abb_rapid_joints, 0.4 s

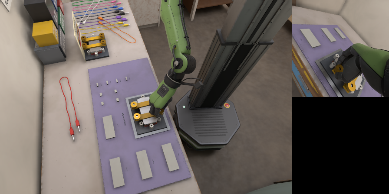R joints -36 47 104 -53 84, 278 -459 69, -1 1 -100, 63 -78 -1, 17, tips 15 31 124, 25 65 125, 7 63 125, -10 40 63. Torso joints 921. Base. Camera 602 -534 728, -51 2 -86, 3 100 1
MoveAbsJ [-36.0,47.0,104.1,-53.3,84.5], vmax, fine, tool0;
g_MoveTo 17.5;
Set_thumb [15.1,31.2,123.8];
Set_index [25.0,64.8,125.0];
Set_middle [6.8,62.7,124.9];
Set_ring [-10.0,40.3,63.2];
Set_torso [921.4];
Set_base [0.0,0.0,0.0];

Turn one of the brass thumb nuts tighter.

MoveAbsJ [-35.8,46.7,104.0,-53.4,84.2], vmax, fine, tool0;
g_MoveTo 2.5;
Set_thumb [21.0,71.2,102.9];
Set_index [21.0,43.3,117.1];
Set_middle [5.3,42.5,114.4];
Set_ring [-10.0,40.4,58.4];
